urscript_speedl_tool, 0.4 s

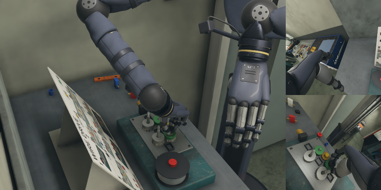R 88 765 798, 0 100 0, 67 0 74, 18, tips 7 30 124, 24 62 125, 6 64 125, -10 41 57, -21 41 52. L 193 500 541, 0 100 0, 26 0 97, 96, tips 15 12 123, 21 -106 124, 4 -106 125, -13 -107 122, -28 -104 102. Camera 1739, 0 62 78, 100 0 0

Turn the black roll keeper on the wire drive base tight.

speedl(in_tool([-0.001, 0.000, 0.000, 0.00, 0.00, 0.00]), a=5) # right
rq_move(248) # right
set_thumb([-0.011, -0.026, 0.010]) # right
set_index([0.002, 0.010, 0.004]) # right
set_middle([0.002, 0.013, 0.007]) # right
set_ring([-0.002, 0.002, -0.004]) # right
set_little([-0.001, 0.003, -0.002]) # right
speedl(in_tool([0.000, 0.000, 0.000, 0.00, 0.00, 0.00]), a=5) # left
rq_move(0) # left
set_thumb([0.000, 0.000, 0.000]) # left
set_index([0.000, 0.000, 0.000]) # left
set_middle([0.000, 0.000, 0.000]) # left
set_ring([0.000, 0.000, 0.000]) # left
set_little([0.000, 0.000, 0.000]) # left
